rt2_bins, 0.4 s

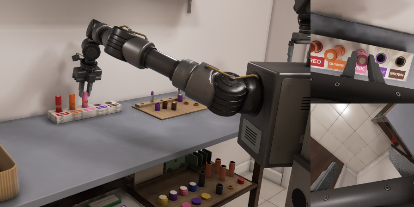R 572 -311 263, 0 0 -100, 0 100 0, 110. L 597 675 92, 26 14 -96, 47 -88 0, 23. Base. Camera -761 623 460, 94 -18 -29, -17 -98 5

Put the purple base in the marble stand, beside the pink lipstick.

0 128 128 128 128 128 128 0 128 128 129 128 128 128 167 128 128 128
